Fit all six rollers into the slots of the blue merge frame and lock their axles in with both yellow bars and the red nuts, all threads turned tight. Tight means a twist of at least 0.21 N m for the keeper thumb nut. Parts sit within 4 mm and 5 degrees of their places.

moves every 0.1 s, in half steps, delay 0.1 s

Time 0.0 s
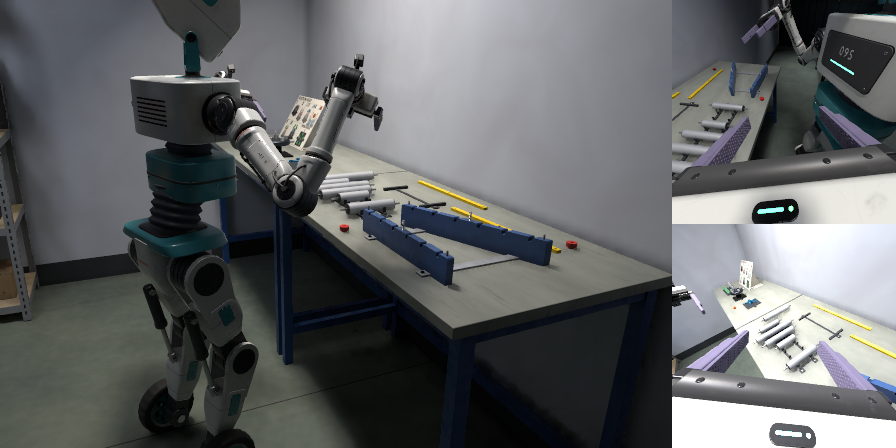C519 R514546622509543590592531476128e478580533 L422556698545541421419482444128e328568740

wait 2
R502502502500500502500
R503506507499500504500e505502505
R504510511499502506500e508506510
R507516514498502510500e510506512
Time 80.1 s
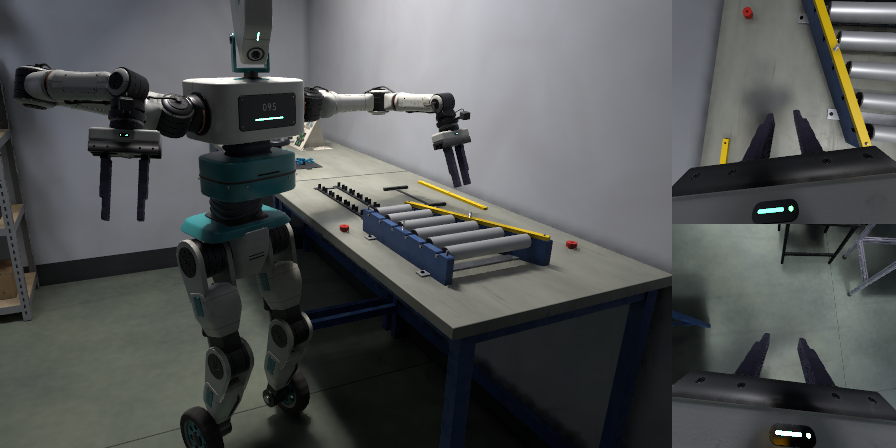C519 R398579482502591458402493480052e330522546 L602600647526592472422503438035e536542724

L511500604504508501500
L511504604502508500500
L511508602502508500500e465492532
L513510603502508500500
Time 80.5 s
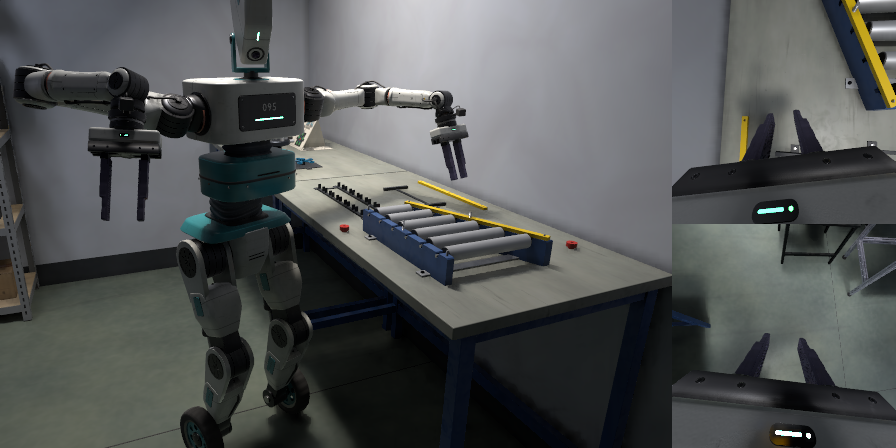C519 R398579482502591458402493480052e330522546 L604600673524593472417505444035e525538735

L512516600502508500500
L511522602504508499500
L512524600504508499500
L512528599502508498500
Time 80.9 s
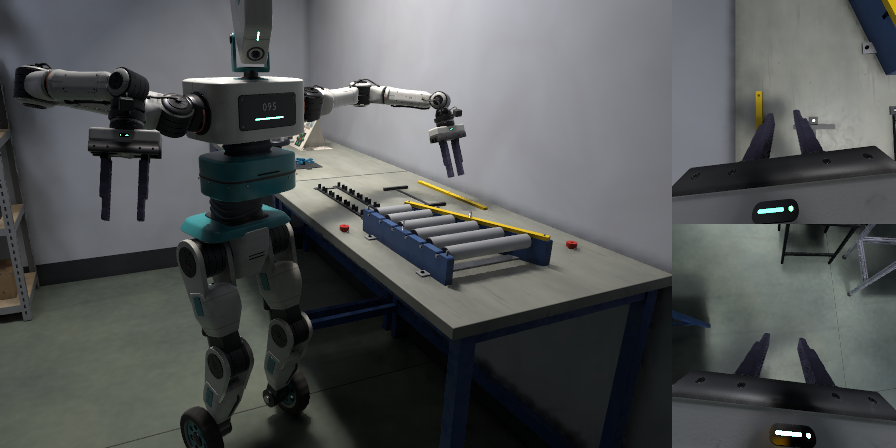C519 R398580483502591458402493480052e330522546 L606604693523593472414505448035e521537738

L510534598502508498500
L511538596502508500500
L512538590504508501500
L512536582504508499500
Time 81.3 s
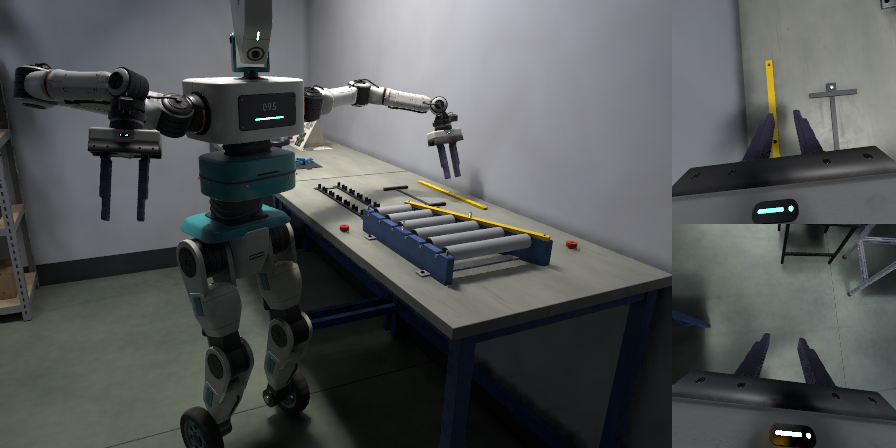C519 R398579483502591458402493480052e330522546 L609612717521593471411506455035e521538737

L507528563
L504518542502502498500
L502508521
hold
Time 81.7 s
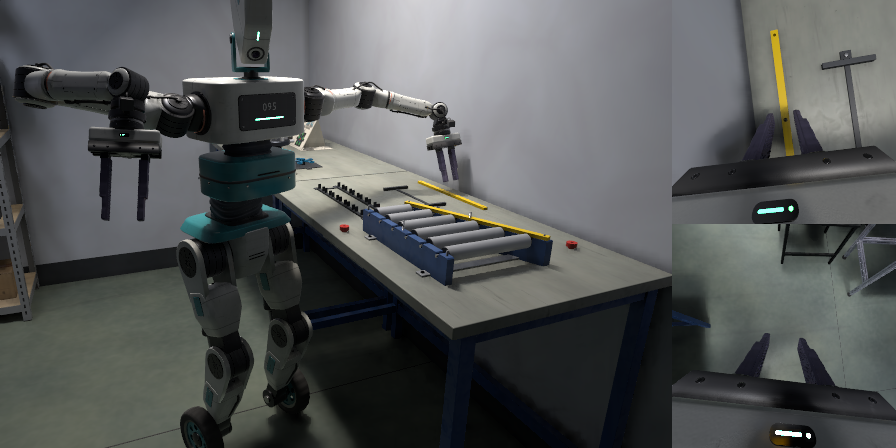C519 R398579483502591458402493480052e330522546 L610617728521594472410507458035e524539736

L500500500500500500500
hold
hold
hold
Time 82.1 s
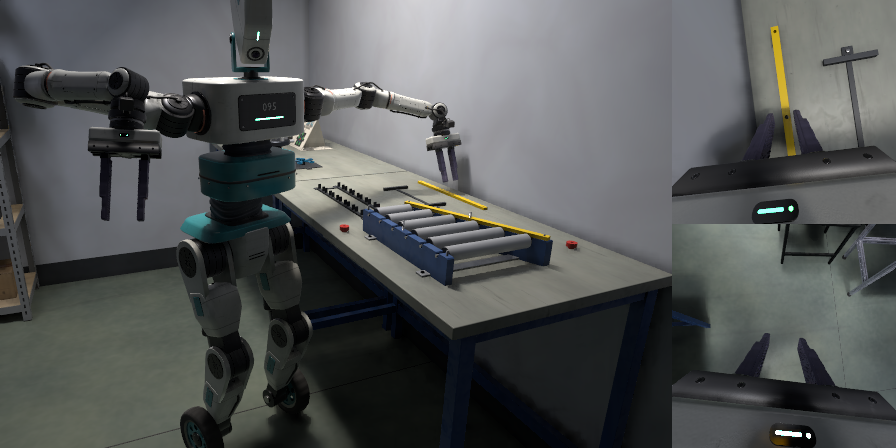C519 R398579483502591458402493480052e330522546 L610617729521594472410507458035e524539736

L500516500502500498492
L500534500503500495500
L500542500
L500542502
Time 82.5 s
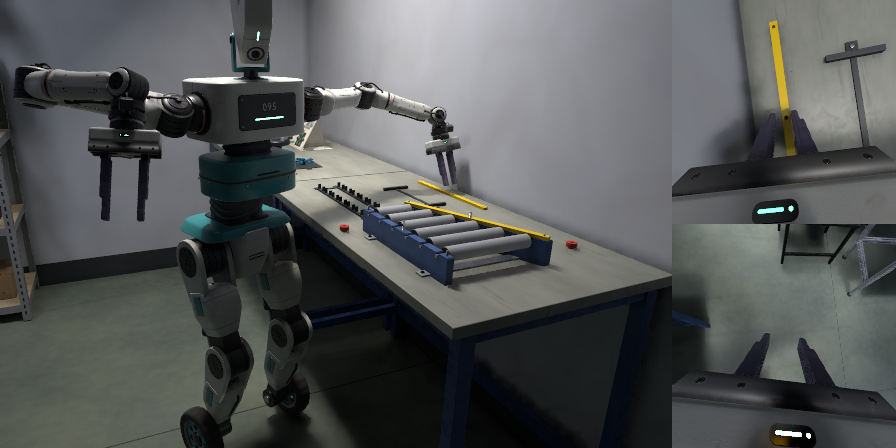C519 R398579482502591458402493480052e330522546 L610622729523594473410510458027e524539736

L500540500
L500532500
L500518500
L498506500
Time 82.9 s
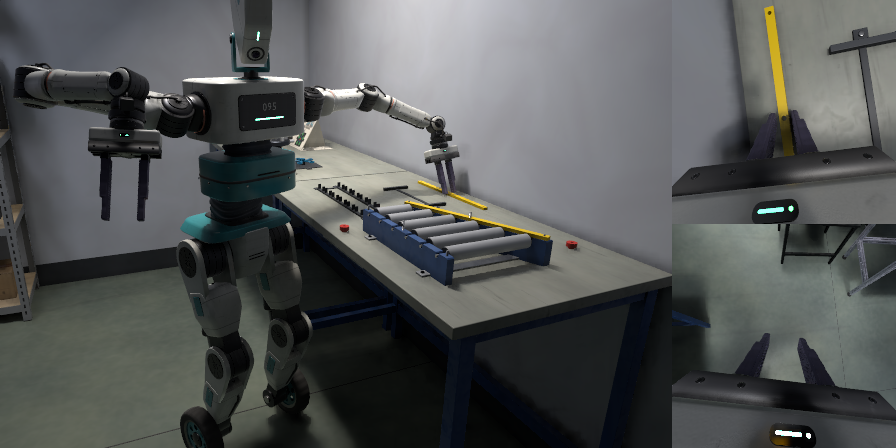C519 R398579482502591458402493480052e330522546 L610630729523593473410510458027e526540734

L491502496500500502500
L481504492499500506500e492502509
L474504488496502509500e493504507
L470504486496502511500
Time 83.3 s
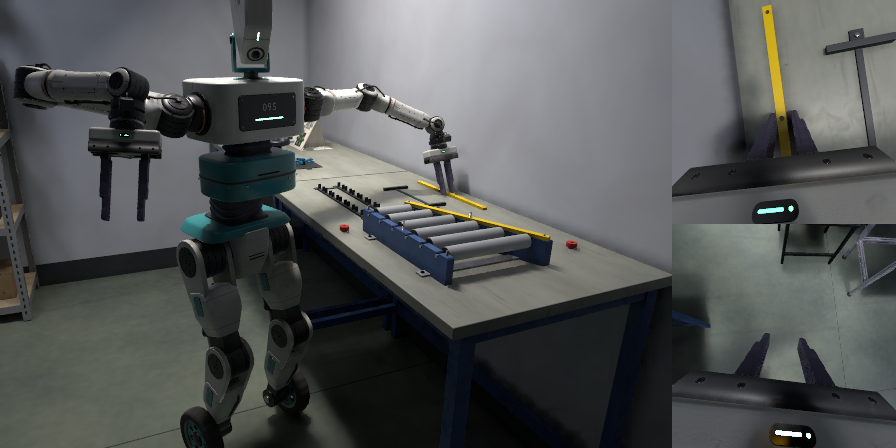C519 R398580483502591458402493480052e330522546 L607630728520594472409506458027e524541735

L472504486496500509500
L476504489496500509500
L485504493
hold
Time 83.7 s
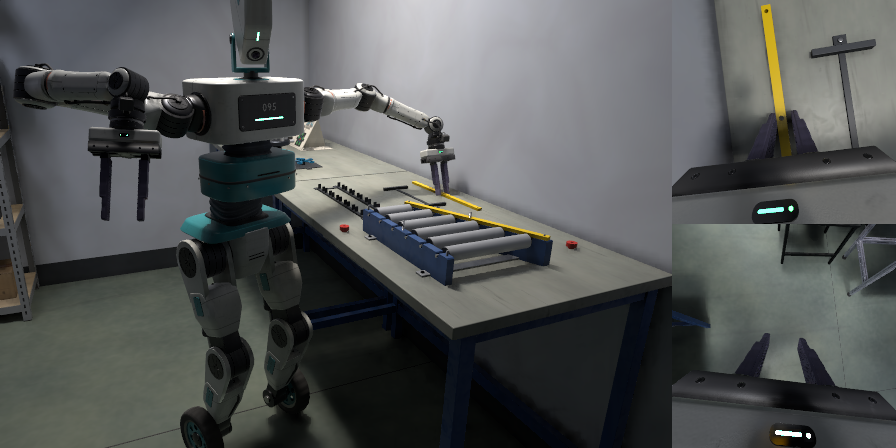C519 R398579482502591458402493480052e330522546 L603630726515594469409501458027e524540736

L496502497
L496502497500500500482
L498502498
hold
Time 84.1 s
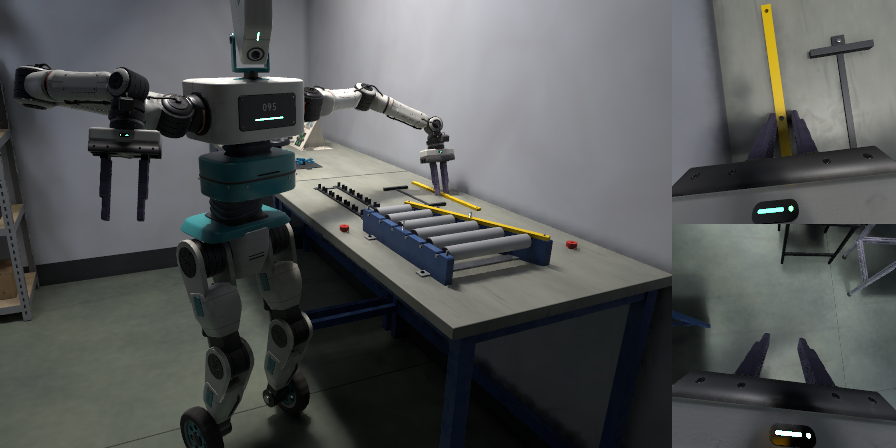C519 R398579482502591458402493480052e330522546 L602630726514594469409500458017e523540736

hold
hold
L502502500500500500500
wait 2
L502484498
L501462494
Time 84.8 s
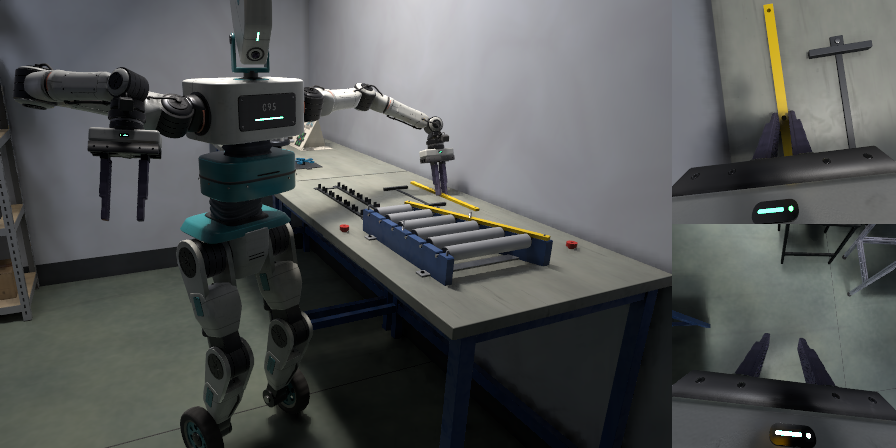C519 R398580482502591458402493480052e330522546 L602630726514594469409500458017e523540736

L491448474
L482444451
L474444429
L469448414e468486518
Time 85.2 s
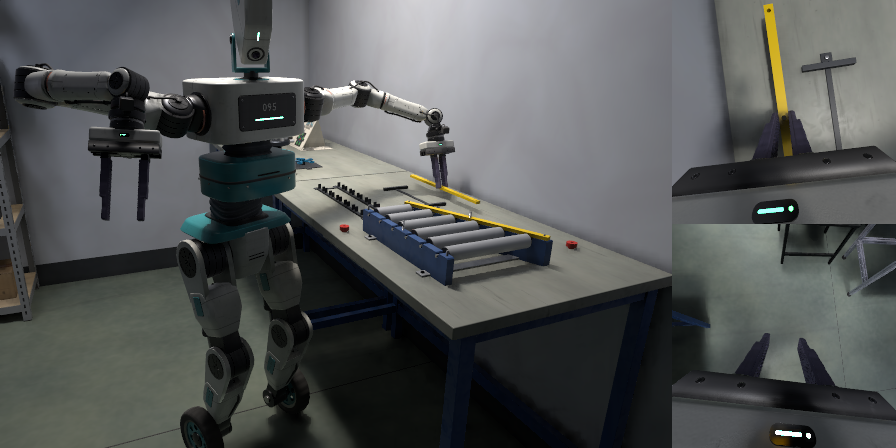C519 R398579483502591458402493480052e330522546 L601620720514594470409500458017e518537739

L466450407e475490513
L466452407e482490509
L464456407e491494504
L465458405e500500500
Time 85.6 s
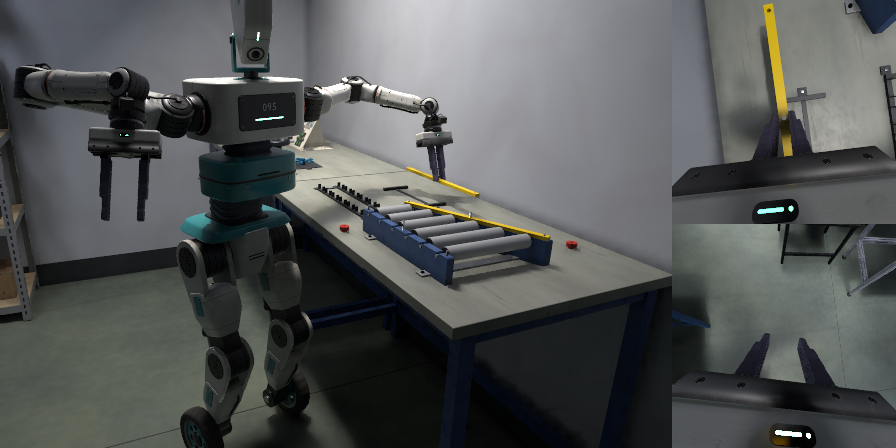C519 R398579483502591458402493480052e330522546 L593609700515594470409501458017e513534742

L465464405
L463470402
L461476400
L462480398
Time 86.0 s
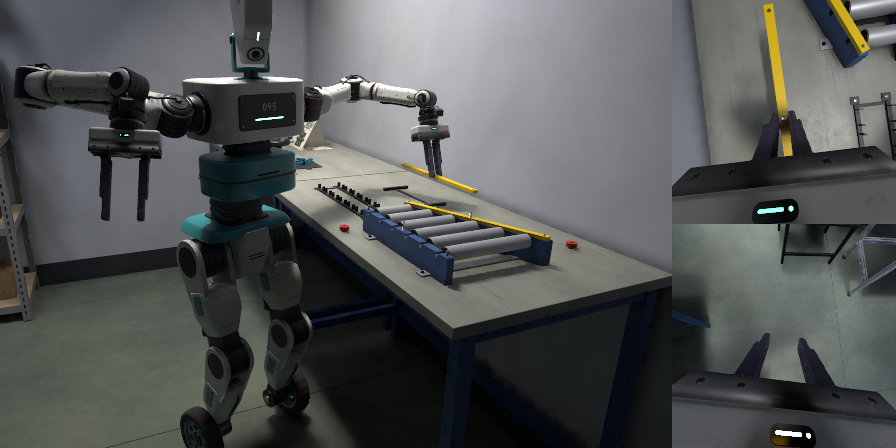C519 R398579483502591458402493480052e330522546 L585601677515594470409501458017e515534741

L462486398
L462492398
L462498398
L462500398
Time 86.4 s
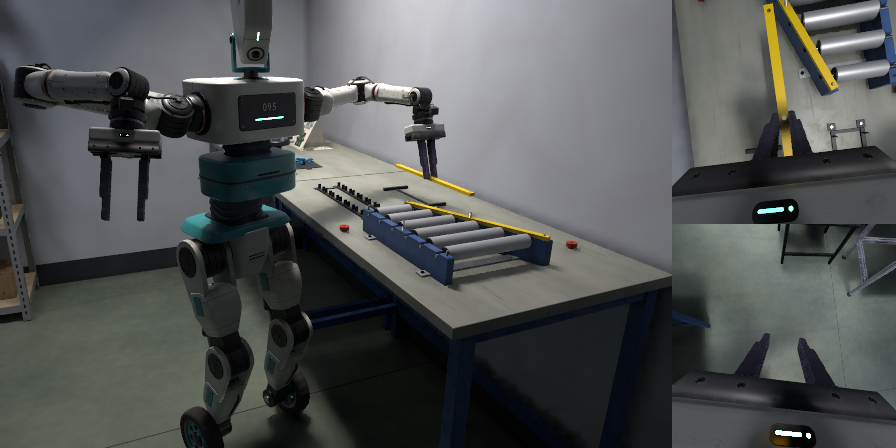C519 R398579483502591458402493480052e330522546 L577598657514594470409500458017e522536737

L462500398
L462500398
L462502398498502500500
L462502398e559524424
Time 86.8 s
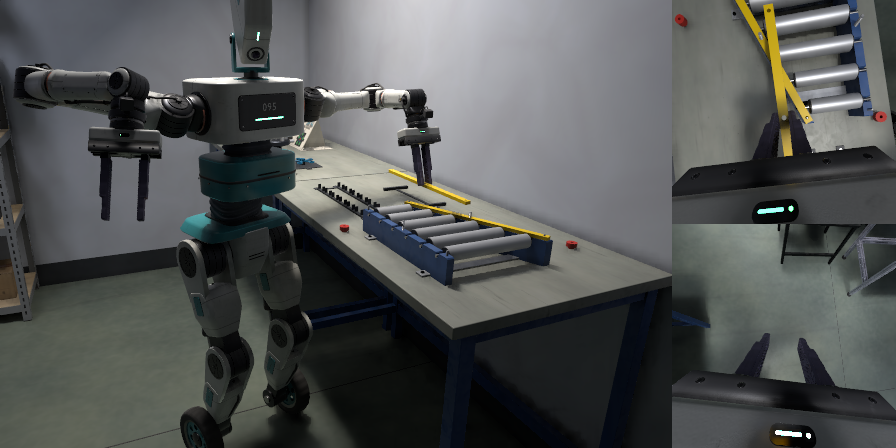C519 R398579483502591458402493480052e330522546 L569598635514594470409500458017e535542726

L462504398e554522415
L462504398e549524404
L461508400e541526398
L461508400e534522397
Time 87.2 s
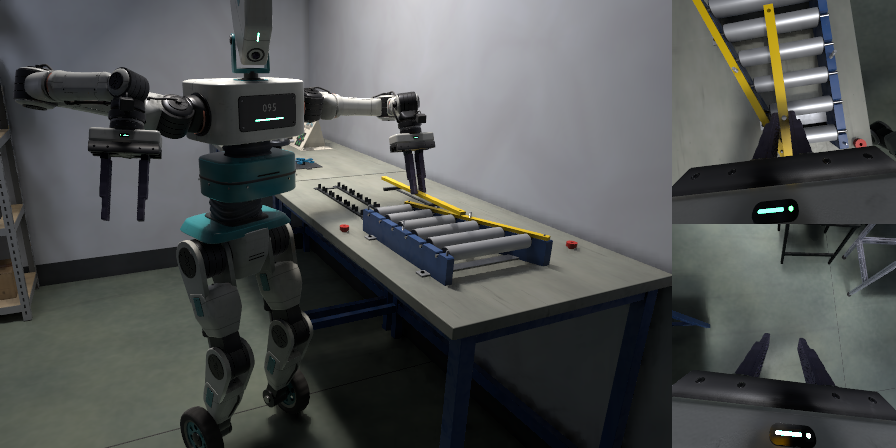C519 R398579482502591458402493480052e330522546 L561599612514594469409500459017e547547707

L462508398e526520393
L462508398e518516393
L463510404e509512396
L465508411e503510409
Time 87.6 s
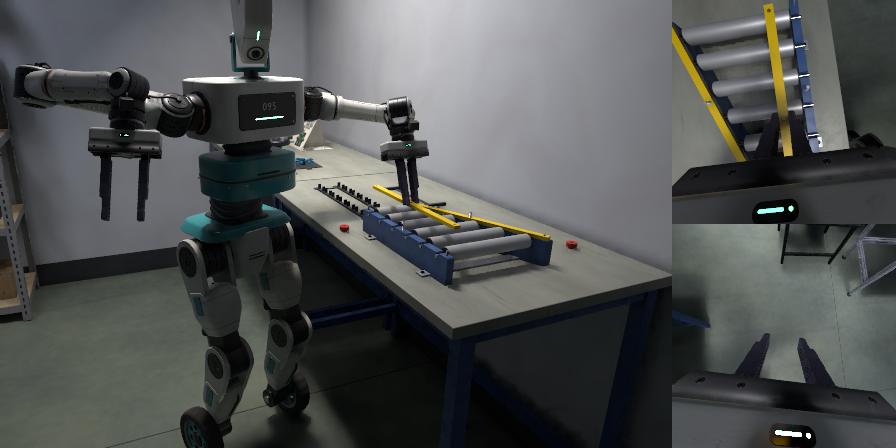C519 R398580482502591458402493480052e330522546 L552602587514594470409500458017e554552678

L473506431
L483504456
L492502480
hold
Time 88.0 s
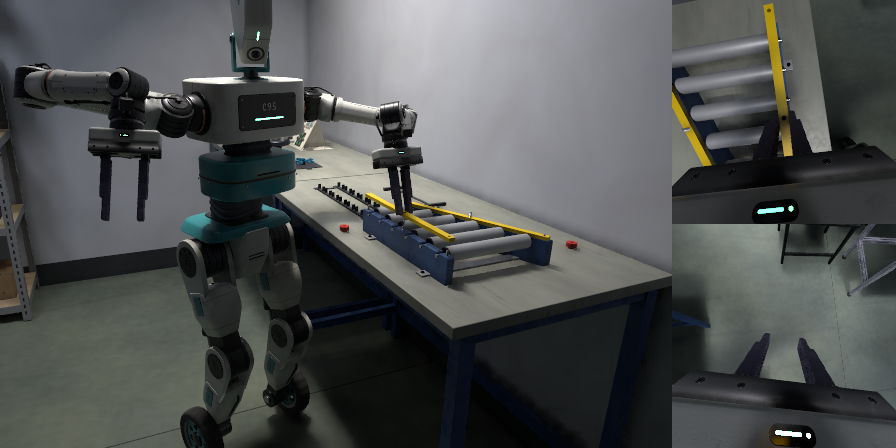C519 R398579482502591458402493480052e330522546 L546603574514594469409500459017e553554666

hold
hold
hold
L500502502
L502506502
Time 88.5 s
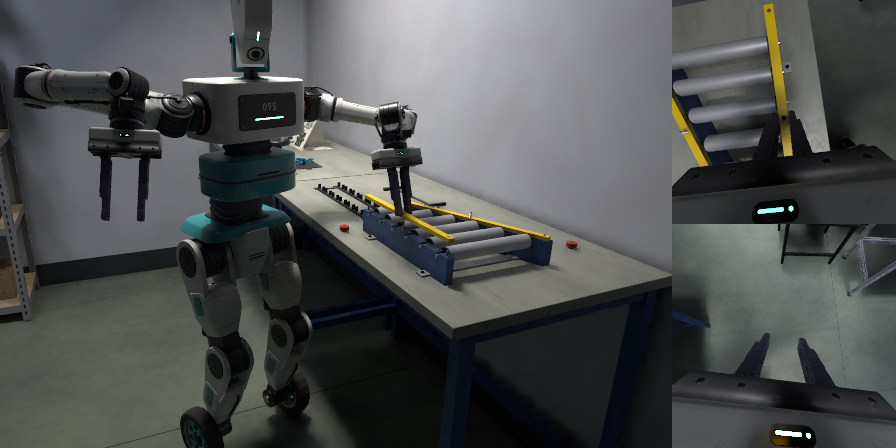C519 R398579482502591458402493480052e330522546 L546603574514594469409500459017e553554667

L502512502502500500500
L500516500
L498518500
L500518500
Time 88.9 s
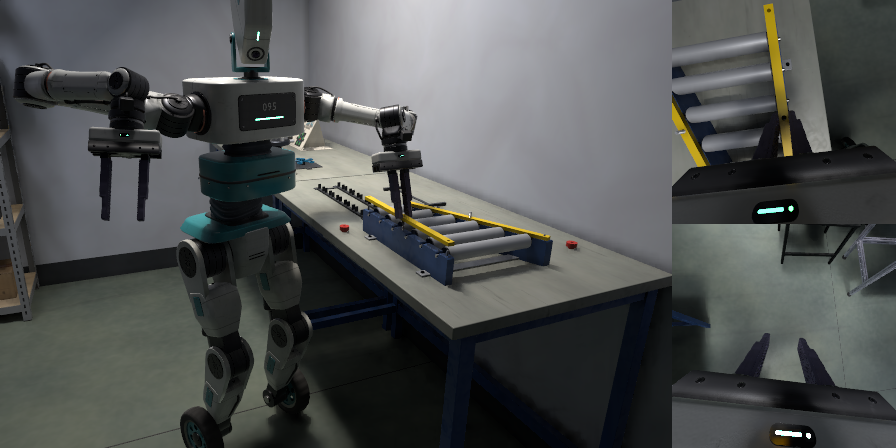C519 R398579482502591458402493480052e330522546 L547606574514594470409500459017e553555667

L500518502
L500518502
L500510500
hold
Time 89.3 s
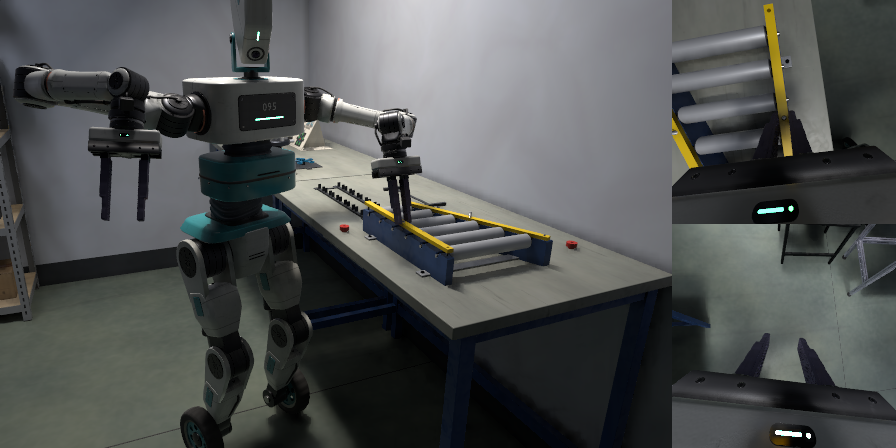C519 R398579482502591458402493480052e330522546 L546610574514594470409500459017e553557667

hold
hold
L500504500
L500510500
L500512500
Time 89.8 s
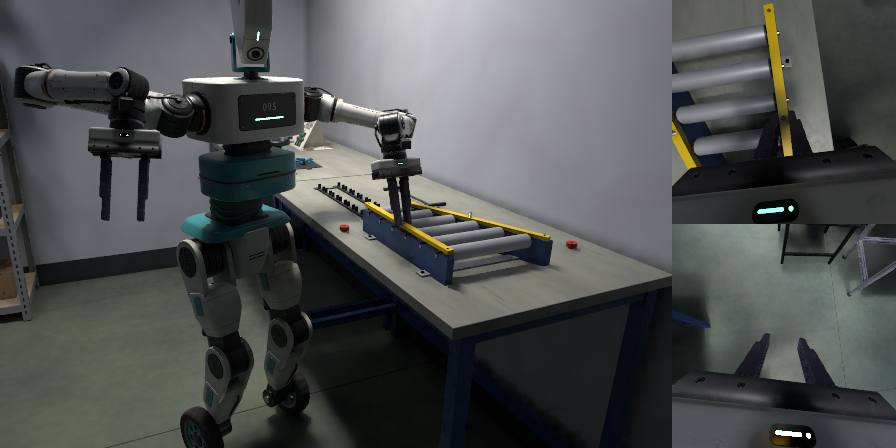C519 R398579482502591458402493480052e330522546 L547611574514594470409500459017e553557667

L500512500500500500511
hold
hold
hold
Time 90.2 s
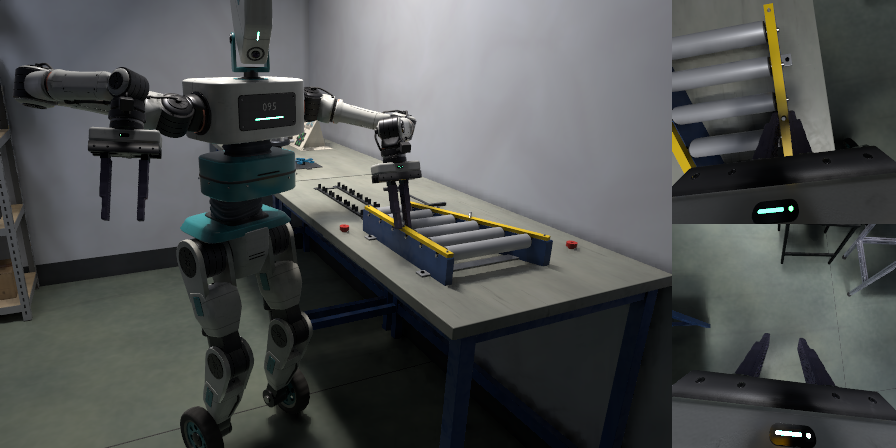C519 R398579483502591458402493480052e330522546 L547613574514594470409500459017e553558667

hold
hold
L500500500
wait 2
L500480500
L498460500500498502519
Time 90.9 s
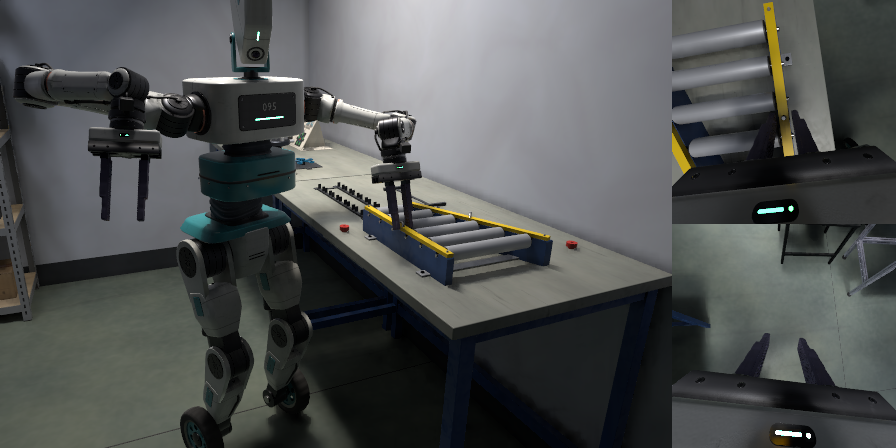C519 R398579482502591458402493480052e330522546 L547613574514594470409500459028e553558667

L483452503502498502500
L462460506504496503500
L435484509507492506500
L413512517511488508500
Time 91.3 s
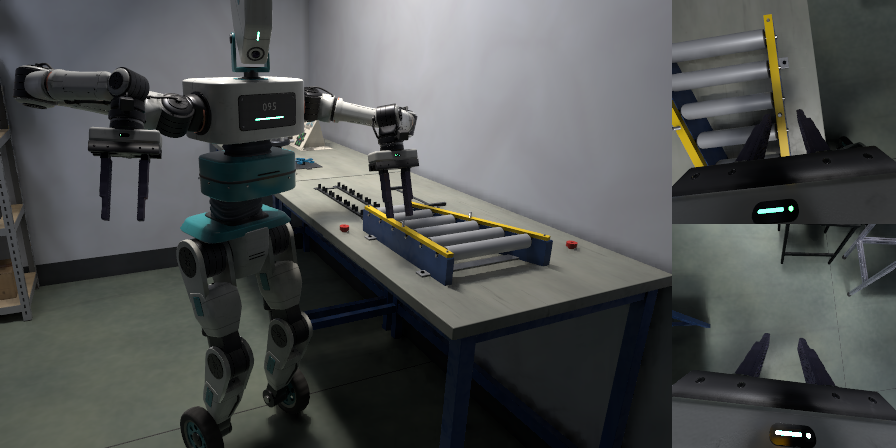C519 R398579483502591458402493480052e330522546 L541603575513595471410499456047e553554664

L402528531512484509500
L403530545514482511500
L413532564516482511500
L426534581516482511500e498514508
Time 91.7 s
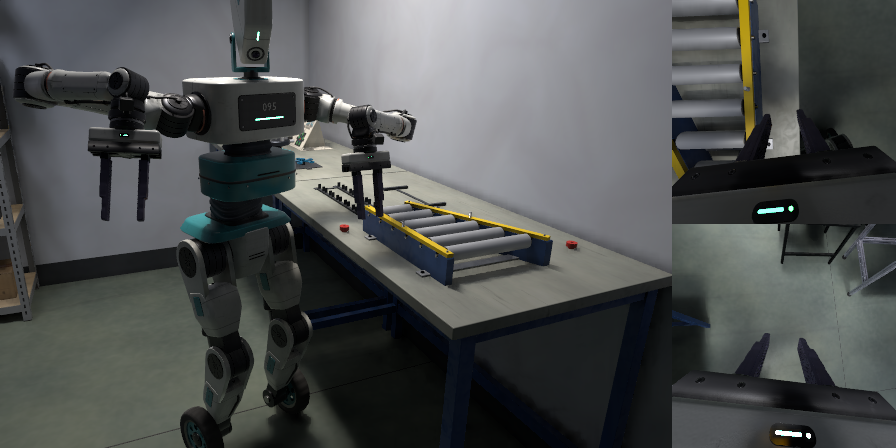C519 R398579482502591458402493480052e330522546 L520609583509598482416498445047e551558658

L442534592516482511500
L461530600514482509500
L478528604514484509500
L491524600512486509500
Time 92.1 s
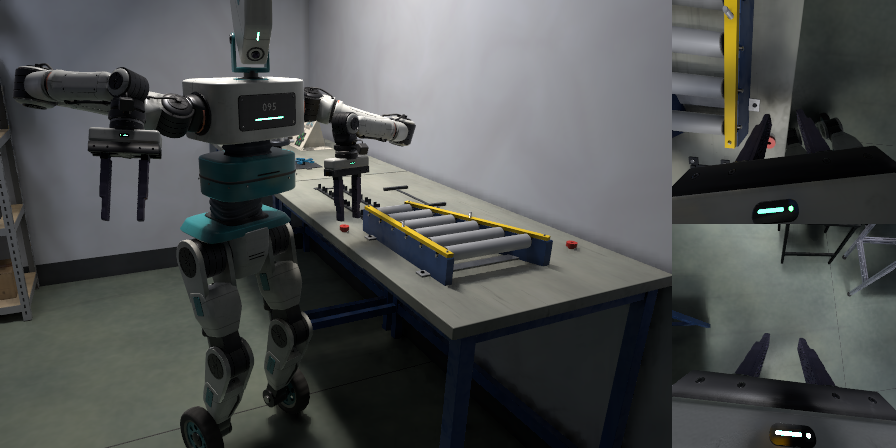C519 R398580482502591458402493480052e330522546 L509615600504600492424498435047e552561664

L496518577511490506500
L498512551507494504500
L501506525
L501502506502498500500
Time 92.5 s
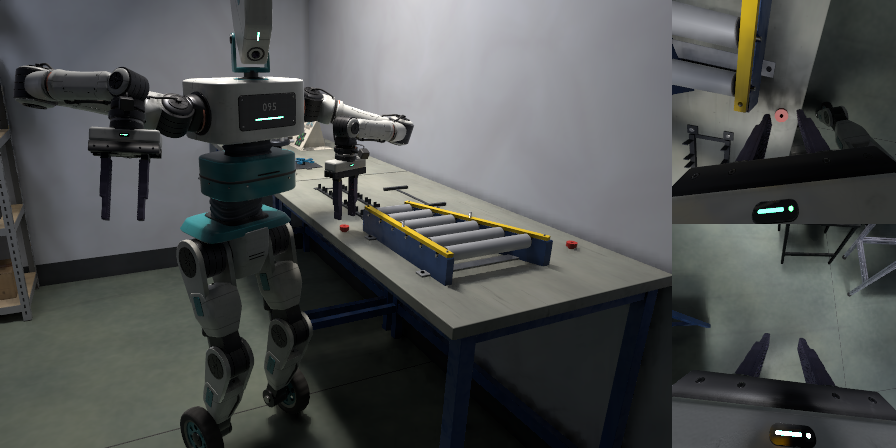C519 R398579483502591458402493480052e330522546 L508619617500600499429500429047e552562678

L500500500
hold
hold
L500514502
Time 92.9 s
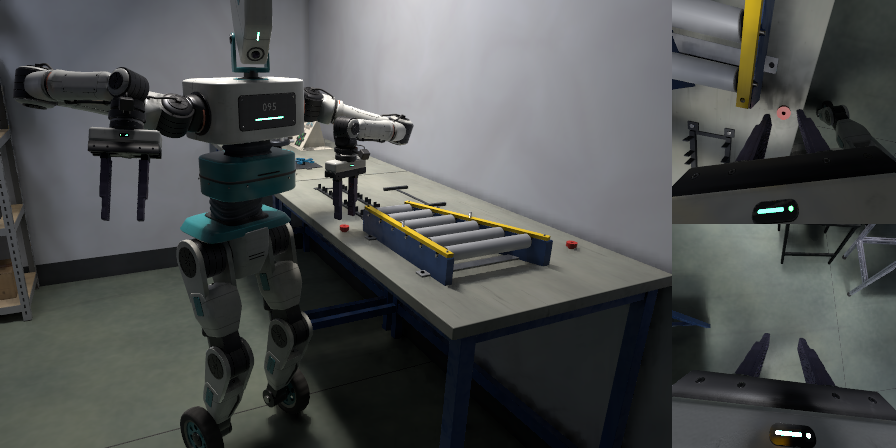C519 R398579482502591458402493480052e330522546 L508619618500600500430500429047e552562678

L497528504502502500500
L498536502
L500540500500500500500
L500536500
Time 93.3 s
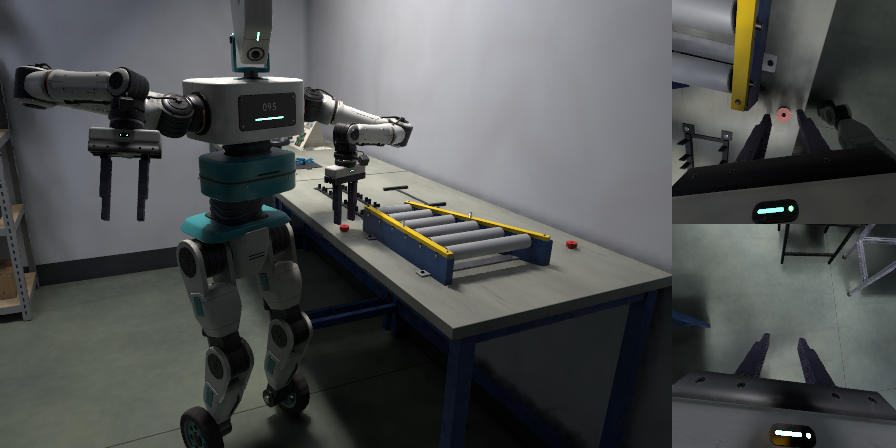C519 R398579482502591458402493480052e330522546 L507626619500600501429501429047e551565679

L500530500
L500516500
hold
hold
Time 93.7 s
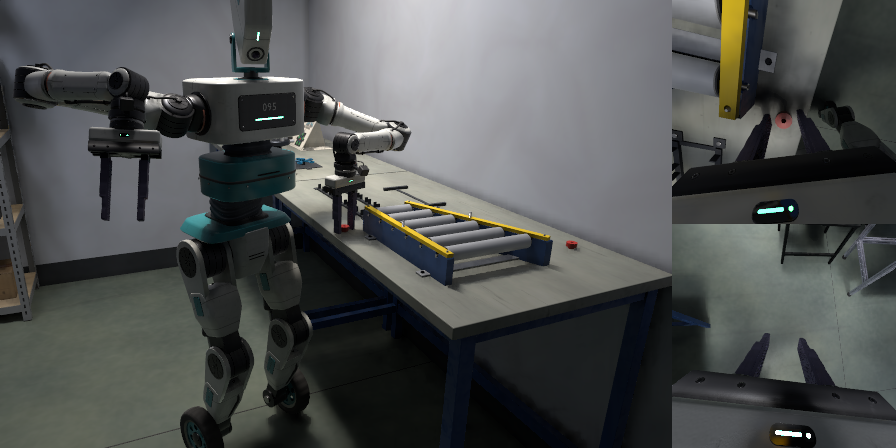C519 R398579482502591458402493480052e330522546 L507631619500600501430501429047e550567680

L500500500500500500470
hold
hold
hold
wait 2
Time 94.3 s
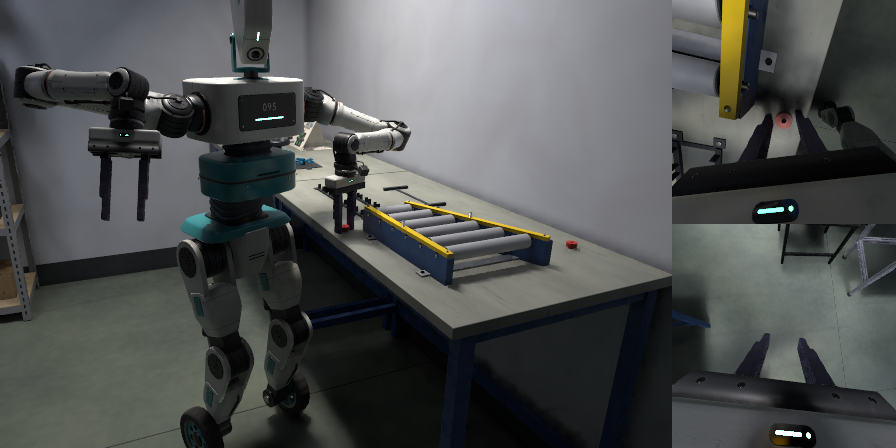C519 R398579482502591458402493480052e330522546 L507631619500600501430501429031e550567680

hold
hold
L500480500
L500458498500498500500
L508446491500490500500
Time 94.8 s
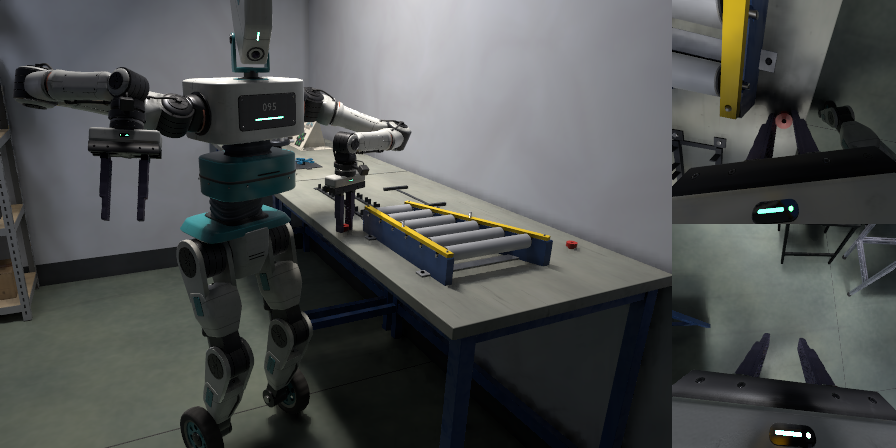C519 R398579482502591458402493480052e330522546 L507628619500600500430500429029e551565679

L516442483500480500500
L524440472500470500500
L527440467500464500500
L530442465500462500500e509462475
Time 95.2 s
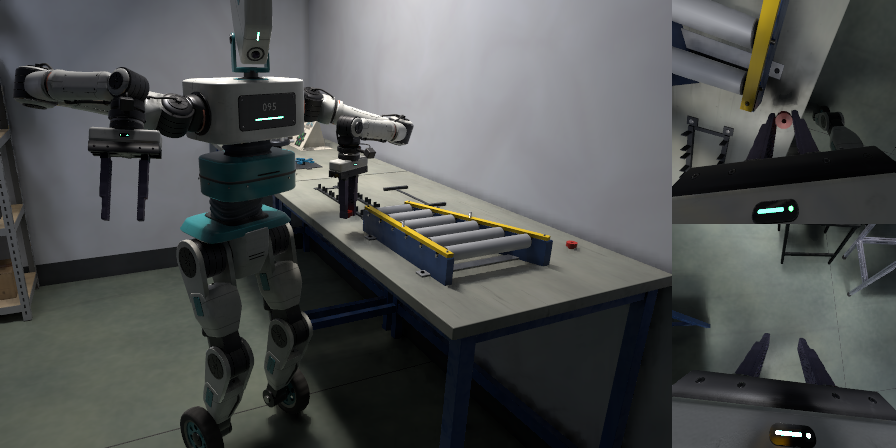C519 R398579483502591458402493480052e330522546 L511615614500600500443500418029e552560675

L530446465500462500500e511444478
L530452465500462500500
L530460465500464500500e503462476
L530470465500464500500e504460482
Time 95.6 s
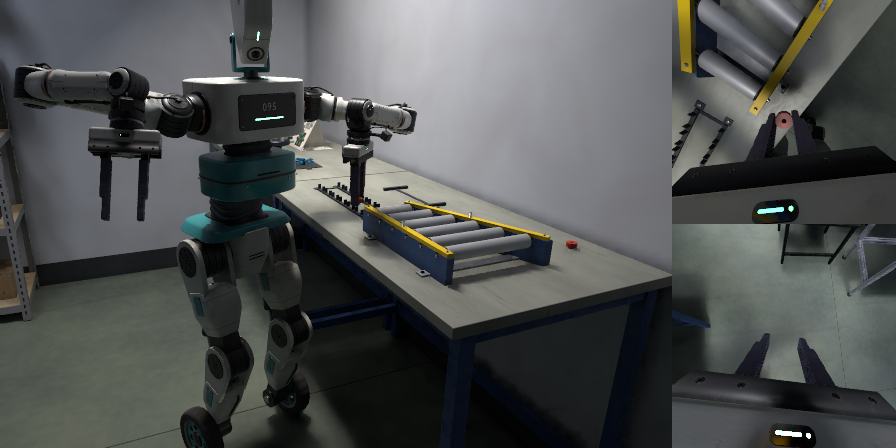C519 R398579482502591458402493480052e330522546 L517605608500600500466500406029e554552671

L530476465498462498500
L530484465498462498500
L530492465500462500500
L532498466500462500500
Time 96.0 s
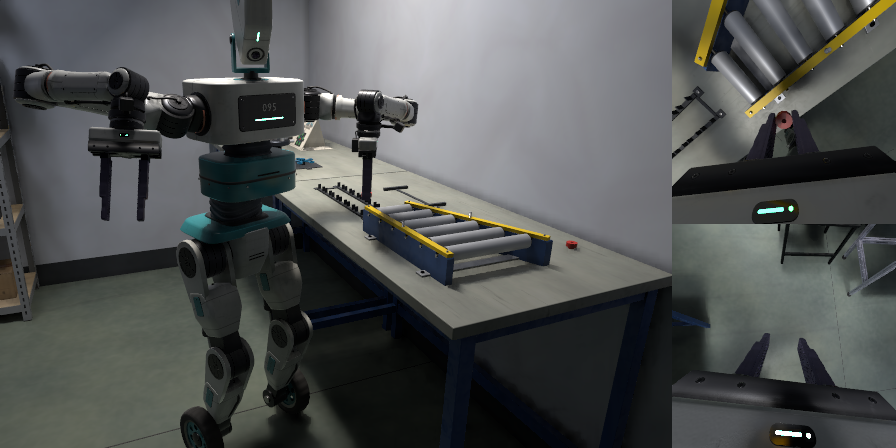C519 R398579482502591458402493480052e330522546 L524599599500600500498500400029e554546666

L530502465498462500500
L530502465498462500500
L529502467500464500500
L530504465500464498500
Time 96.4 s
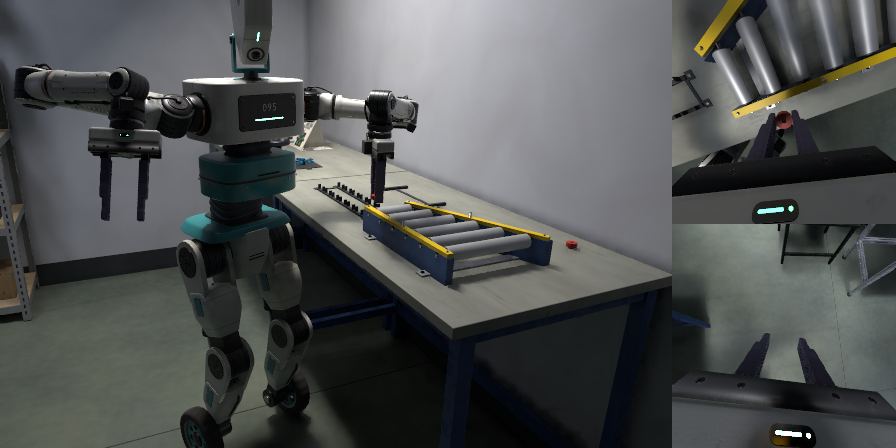C519 R398579483502591458402493480052e330522546 L531599592499600500527500404029e553546661

L530506465498462498500
L530506465498462500500
L530508465498462500500
L530510465500462498500
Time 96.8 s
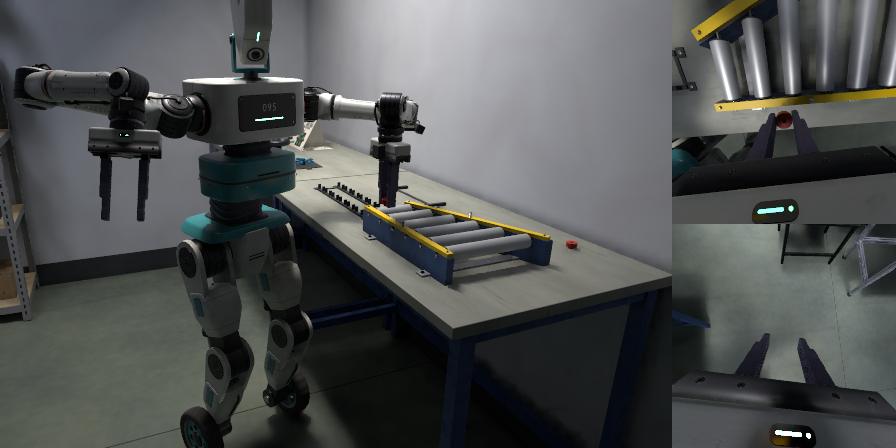C519 R398579483502591458402493480052e330522546 L538600584499600500553500415029e552547656

L527512467500464500500
L527512467498464500500
L527512469498466500500
L521508476498474498500
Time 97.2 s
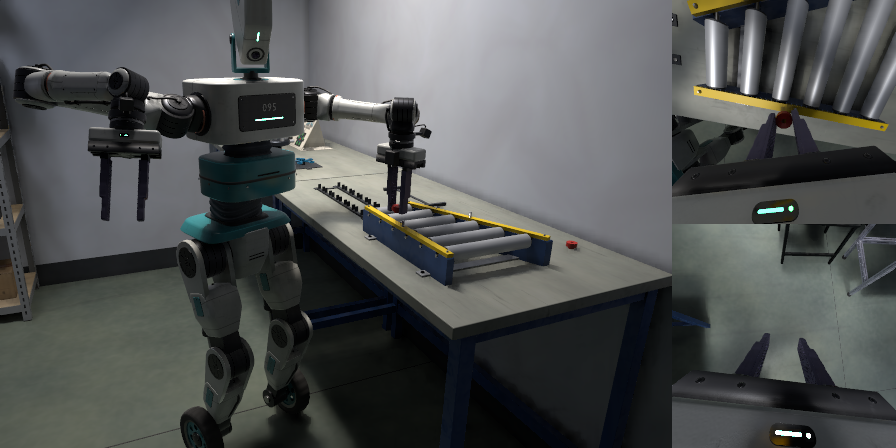C519 R398579483502591458402493480052e330522546 L544603577500600500575500433029e551547650

L513504484500484498500
L506502493500492500500
hold
hold
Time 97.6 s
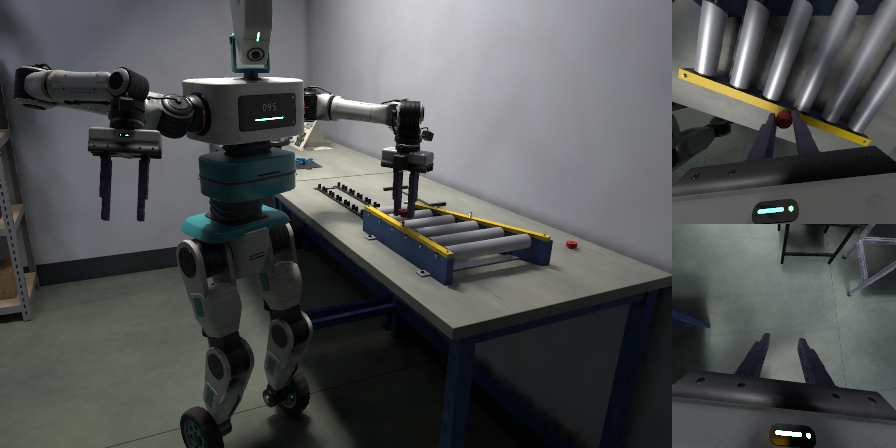C519 R398580482502591458402493480052e330522546 L546604574500600500582500442029e550547648

hold
hold
L500500500500476500500
L500500500500454500500
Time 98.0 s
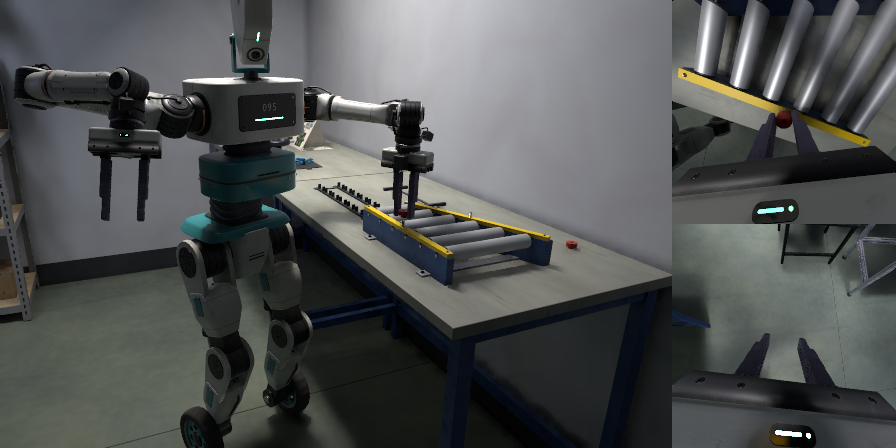C519 R398579482502591458402493480052e330522546 L546604574500600500585500448029e550547648

L500502500500466500500
L500506502
L500512502
L500516500
